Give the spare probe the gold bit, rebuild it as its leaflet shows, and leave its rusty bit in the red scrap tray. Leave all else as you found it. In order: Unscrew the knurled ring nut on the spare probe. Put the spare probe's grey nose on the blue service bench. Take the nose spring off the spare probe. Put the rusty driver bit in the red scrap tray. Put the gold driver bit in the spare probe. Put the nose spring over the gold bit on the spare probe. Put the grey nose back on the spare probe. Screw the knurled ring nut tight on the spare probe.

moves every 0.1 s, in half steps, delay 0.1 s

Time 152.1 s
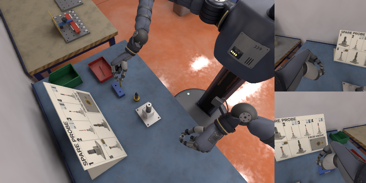C562 R476680365501579439400499497000t515539625i516556625m506544571r491540563l479539557e516627473 L541667290445579527543500590002t515465624i516442625m507455563r490457556l478458551e645637255

R566460440499474498500e482484473
R573476436500472500500e475482460
R577484434500470500500
R577486436500470500500
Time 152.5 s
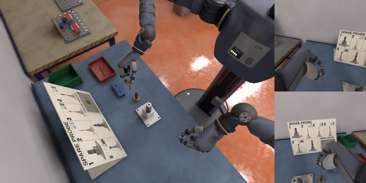C562 R490670353512579440402500480000t515539625i516556625m506544571r491540563l479539557e512624467 L541667290445579527543500590002t515465624i516442625m506455563r490457556l478458551e645637255

R576488437500468500500
R570494439500470500500
R550502458499482498500
R526514479
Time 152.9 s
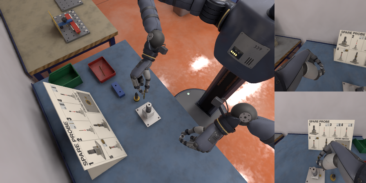C562 R506668339525579444409500459000t515539625i516556625m506544571r491540563l479539557e506622456 L541667290445579527543500590002t515465624i516442625m507455563r490457556l478458551e645637255

R512520493e495500487
R507520497
R504512498
R501506497
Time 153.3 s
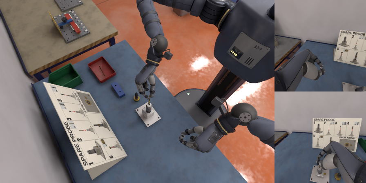C562 R510671336527579445410500456000t515539625i516556625m506544571r491540563l479539557e505622452 L541667291445579527543500590002t515465624i516442625m507455563r490457556l478458551e645637255

hold
hold
R501502502
R501506502
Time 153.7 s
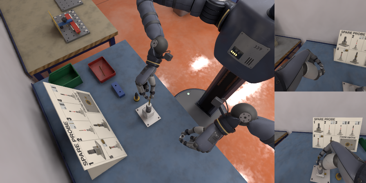C562 R511672336527579445410500457000t515539625i516556625m506544571r491540563l479539557e504623452 L541667290445579527543500590002t515465624i516442625m507455563r490457556l478458551e645637255

R501506502
R501506502
Rt501503499m500500499
hold
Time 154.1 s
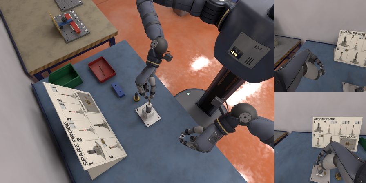C562 R511673336527579445410500457000t515539625i516556625m506544571r491540563l479539557e504623452 L541667290445579527543500590002t515465624i516442625m507455563r490457556l478458551e645637255

hold
R500500500
R500502500
R500504500
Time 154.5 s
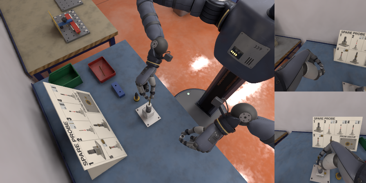C562 R511673336527579445410500457000t515539624i516556625m507544570r491540563l479539557e504623452 L541667290445579527543500590002t515465624i516442625m507455563r490457556l478458551e645637255

hold
R500502500
R500504500
hold
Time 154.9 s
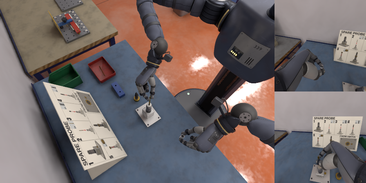C562 R511674336527579445410500457000t515539624i516556625m507544570r491540563l479539557e504624452 L541667290445579527543500590002t515465624i516442625m507455563r490457556l478458551e645637255

hold
hold
R500504500
R501508502
R501510502
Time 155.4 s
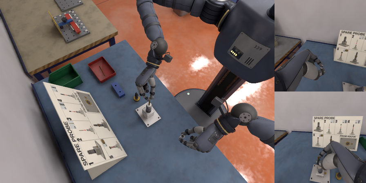C562 R511675336527579445410500457000t515539624i516556625m507544570r491540563l479539557e504624452 L541667290445579527543500590002t515465624i516442625m507455563r490457556l478458551e645637255

R500512500
R500514500
R500516500
R500514500
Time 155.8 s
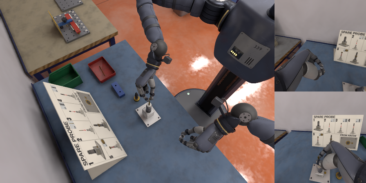C562 R511677336527579445410500457000t515539624i516556625m507544570r491540563l479539557e504625452 L541667290445579527543500590002t515465624i516442625m506455563r490457556l478458551e645637255

R500508500
hold
hold
Ri500498499
Rt500501500i500499500
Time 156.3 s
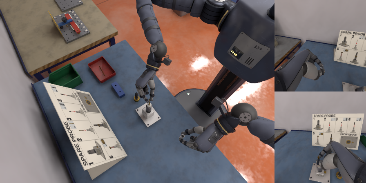C562 R511679336527579445410500457000t515539624i516556625m507544570r491540563l479539557e504626452 L541667290445579527543500590002t515465624i516442625m507455563r490457556l478458551e645637255

Rt500499500i500501500
Rt500498500i500502500
Rt500496500i500504500
Rt500495500i499505500
Rt500495500m500500502r500500501l500500501
Rr500500502l500500502
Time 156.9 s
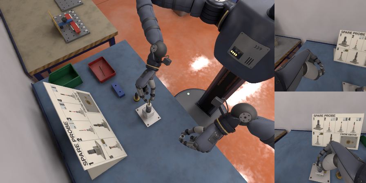C562 R511679336527579445410500457002t515535624i516560625m507544570r491540563l479539557e504626452 L541667290445579527543500590002t515465624i516442625m507455563r490457556l478458551e645637255

R501498502m500500502
R497490508m500500502r500500502l500500502
R493480514501498502500
R485468528502496504500m500500502
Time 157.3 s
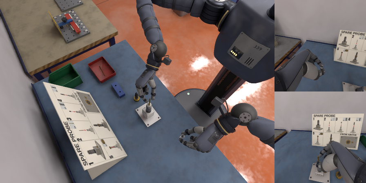C562 R510679337527579445410501457006t515532624i515562625m507544573r491540565l479539559e504626452 L541667290445579527543500590002t515465624i516442625m507455563r490457556l478458551e645637255

R481462538504492505500
R479476534508484510500
R480496525514476514500 L498498505
R480510521517472515500 L480500530
